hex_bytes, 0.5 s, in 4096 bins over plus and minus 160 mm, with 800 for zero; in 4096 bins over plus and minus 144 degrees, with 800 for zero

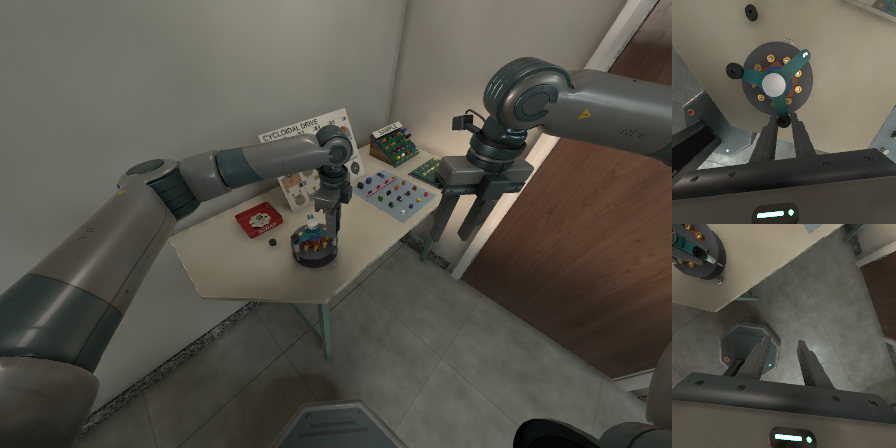R 236 341 318, 0 100 0, 100 0 6, 50. L -7 476 457, 0 100 0, 36 0 93, 24. Base. Camera 1349, 0 70 71, 100 0 0

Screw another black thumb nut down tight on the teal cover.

8008008008008008009C180380380D801801B6BFFF800800800
